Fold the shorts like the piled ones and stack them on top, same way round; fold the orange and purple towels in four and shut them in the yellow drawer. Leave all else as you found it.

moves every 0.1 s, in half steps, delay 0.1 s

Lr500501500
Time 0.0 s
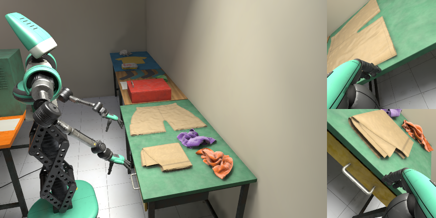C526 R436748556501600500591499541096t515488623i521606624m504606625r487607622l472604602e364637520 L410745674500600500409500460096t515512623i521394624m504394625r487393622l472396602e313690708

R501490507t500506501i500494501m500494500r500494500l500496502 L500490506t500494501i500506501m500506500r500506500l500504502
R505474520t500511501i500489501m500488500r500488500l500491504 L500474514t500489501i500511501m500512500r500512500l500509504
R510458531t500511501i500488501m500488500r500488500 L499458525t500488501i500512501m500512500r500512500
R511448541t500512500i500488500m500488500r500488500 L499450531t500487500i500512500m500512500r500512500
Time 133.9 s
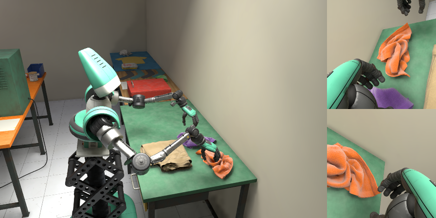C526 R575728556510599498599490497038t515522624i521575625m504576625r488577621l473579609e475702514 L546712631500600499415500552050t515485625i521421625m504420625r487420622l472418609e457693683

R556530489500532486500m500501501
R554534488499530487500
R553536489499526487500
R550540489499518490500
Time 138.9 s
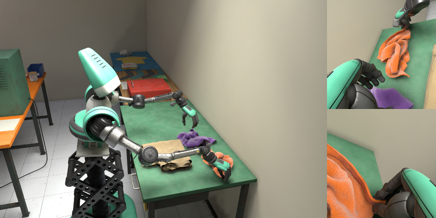C526 R595755552520598494594479472000t516536625i522551626m504549627r488547621l473549610e481705533 L546712631500600499415500552050t515485625i521421625m504420625r487420622l472418609e457693683

hold
hold
R497486500499498499500
R496470504499496496500
R496452507499494496500
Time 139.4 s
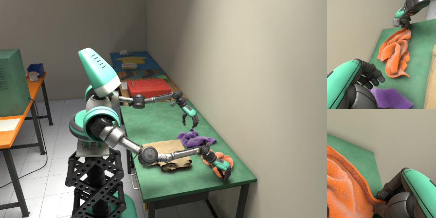C526 R594752552521598494594478474000t515536625i522551626m504549626r488547621l473549610e480706531 L546712631500600499415500552050t515485625i521421625m504420625r487420622l472418609e457693683

R494442508499494496500
R491438511500492494500e497490470
R491440511499492493500
R491440511499492493500
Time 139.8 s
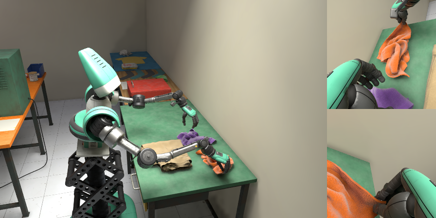C526 R593739554526596494594474479000t515537625i522551626m504549626r488547621l473549610e479704526 L546712631500600499415500552050t515485625i521421625m504420625r487420622l472418609e457693683

R491440514499492493500
R490440512499492493500
R490440512500492492500
R488442514500492492500i497476488
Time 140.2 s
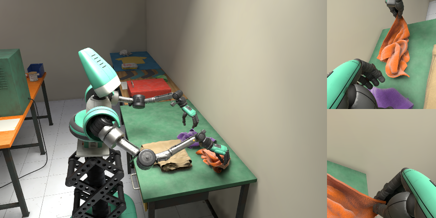C526 R591725557533594495593467486000t515537625i522551626m504548626r488547621l473549610e478703521 L546712631500600499415500552050t515485625i521421625m504420625r487420622l472418609e457693683

R488444517500492492500
R487442515497492491500
R485442517497492491500
R487442518499492490500e500486486
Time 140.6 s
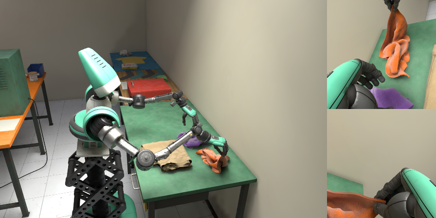C526 R588714560538592496592462491000t515537625i521552626m504548626r488547621l473549610e478702519 L546712631500600499415500552050t515485625i521421625m504420625r487420622l472418609e457693683

R487442518500492492500
R485442519500492492500
R484446518500492492500
R487456515499494493500
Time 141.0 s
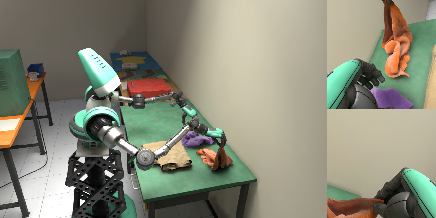C526 R585702564545589498589455496000t516537625i521552626m504548626r488547621l473549610e478699516 L546712631500600499415500552050t515485625i521421625m504420625r487420622l472418609e457693683

R491470511499496496500
R496484507500498497500
hold
hold
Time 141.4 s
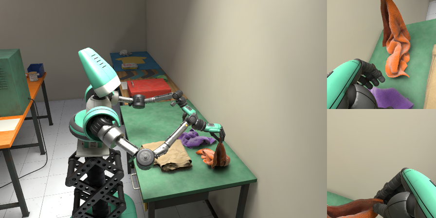C526 R584697566547588499588453498000t516537625i521552626m504548626r488547621l473549610e478698516 L546712631500600499415500552050t515485625i521421625m504420625r487420622l472418609e457693683

hold
hold
hold
hold
R497488503499498499500 L488494511494494500500
